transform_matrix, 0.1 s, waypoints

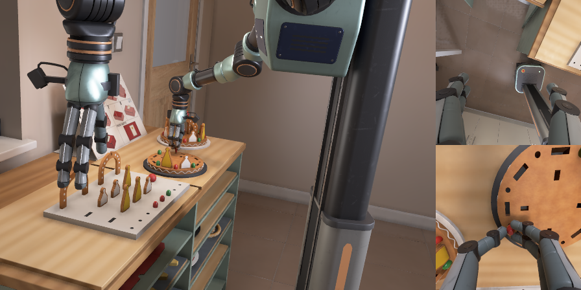R 338 -659 66, 0 0 -100, 28 96 0, 5, tips 0 -10 145, 12 12 146, -12 11 146. L 387 344 343, 0 0 -100, 0 -100 0, 126, tips 0 75 145, 12 -74 147, -12 -74 147. Base. Camera 207 964 573, -2 -96 -29, -100 -1 10
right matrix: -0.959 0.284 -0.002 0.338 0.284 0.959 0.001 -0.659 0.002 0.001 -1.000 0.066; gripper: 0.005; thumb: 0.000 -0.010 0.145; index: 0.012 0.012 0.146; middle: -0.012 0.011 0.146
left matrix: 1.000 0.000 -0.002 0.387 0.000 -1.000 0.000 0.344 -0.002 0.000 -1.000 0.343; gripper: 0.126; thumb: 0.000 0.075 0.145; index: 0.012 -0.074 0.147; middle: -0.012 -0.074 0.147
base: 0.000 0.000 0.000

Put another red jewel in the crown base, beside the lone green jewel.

right matrix: -0.959 0.285 0.004 0.339 0.285 0.959 0.000 -0.660 -0.004 0.001 -1.000 0.060; gripper: 0.000; thumb: 0.000 -0.005 0.142; index: 0.012 0.007 0.144; middle: -0.012 0.008 0.144
left matrix: 1.000 0.000 -0.001 0.387 0.000 -1.000 -0.001 0.344 -0.001 0.001 -1.000 0.343
